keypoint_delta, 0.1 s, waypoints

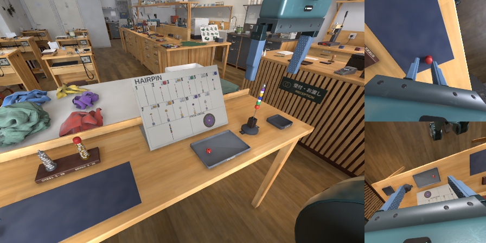R 195 102 329, 0 100 0, -93 0 -36, 110. L -472 417 143, 0 100 1, -20 1 -98, 32. Base. Camera 474, 0 59 81, 100 0 0

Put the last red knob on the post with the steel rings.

R500500500501500500501501500 L492517488506500500494500501 B500500500
